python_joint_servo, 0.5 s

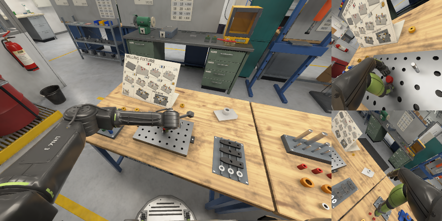R joints 32 111 13 95 111 -96 10, 310 -471 476, 0 0 -100, 100 0 0, 96, tips 15 -12 123, 21 106 124, 4 106 125, -13 107 122, -28 104 102. L joints 75 12 -96 98 39 -96 108, 476 -3 41, 0 1 -100, -94 -34 0, 30, tips 16 -24 124, 24 -69 126, 6 -69 125, -10 -40 62, -22 -39 56. Torso joints 462. Base. Head -1 46. Camera 102 -4 572, 69 -1 -72, -2 -100 0
right.servo_j([0.560, 1.932, 0.234, 1.663, 1.945, -1.671, 0.170])
right.gripper.move(0.096)
right.move_thumb(0.015, -0.012, 0.123)
right.move_index(0.021, 0.106, 0.124)
right.move_middle(0.004, 0.106, 0.125)
right.move_ring(-0.013, 0.107, 0.122)
right.move_little(-0.028, 0.104, 0.102)
left.servo_j([1.315, 0.206, -1.681, 1.713, 0.688, -1.669, 1.890])
left.gripper.move(0.030)
left.move_thumb(0.016, -0.024, 0.124)
left.move_index(0.024, -0.069, 0.126)
left.move_middle(0.006, -0.069, 0.125)
left.move_ring(-0.010, -0.040, 0.062)
left.move_little(-0.022, -0.039, 0.056)
torso.move(0.462)
base.move(0.000, 0.000, 0.000)
head.move(-0.018, 0.804)

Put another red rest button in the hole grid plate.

right.servo_j([0.560, 1.932, 0.234, 1.666, 1.944, -1.670, 0.172])
left.servo_j([1.396, 0.319, -1.600, 1.834, 0.770, -1.726, 1.828])
left.move_thumb(0.015, -0.024, 0.124)
left.move_middle(0.007, -0.069, 0.125)
left.move_ring(-0.010, -0.040, 0.065)
left.move_little(-0.022, -0.040, 0.058)
base.move(0.000, 0.000, 0.001)
